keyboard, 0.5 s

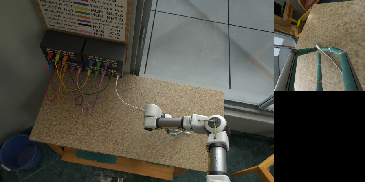R 393 1376 414, 73 67 -14, -66 74 13, 17, tips 0 -15 200, 13 8 200, -13 8 200. Base. Camera 1419, 8 89 44, 100 -8 0

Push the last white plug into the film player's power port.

> d22 f21 e1
